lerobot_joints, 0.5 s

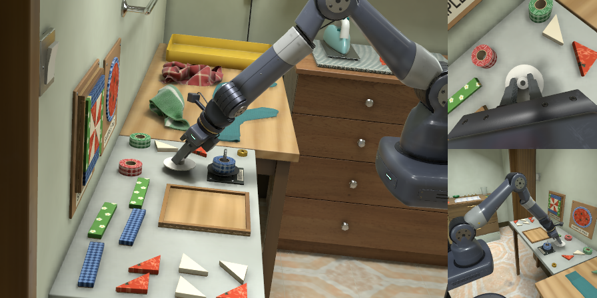R joints -2 62 75 -54 21 -102, 685 -39 39, 49 -27 -83, -48 -88 0, 23. Torso joints 541. Base. Camera 728 1629 736, -9 -93 -37, -99 5 11
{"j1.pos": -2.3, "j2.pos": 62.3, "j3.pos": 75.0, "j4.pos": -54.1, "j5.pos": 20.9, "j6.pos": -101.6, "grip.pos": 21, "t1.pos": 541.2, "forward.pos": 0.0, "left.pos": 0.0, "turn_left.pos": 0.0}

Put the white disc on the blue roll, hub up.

{"j1.pos": -3.2, "j2.pos": 47.3, "j3.pos": 92.1, "j4.pos": -59.2, "j5.pos": 20.5, "j6.pos": -95.0, "grip.pos": 0, "t1.pos": 541.2, "forward.pos": 0.1, "left.pos": 0.1, "turn_left.pos": 0.0}
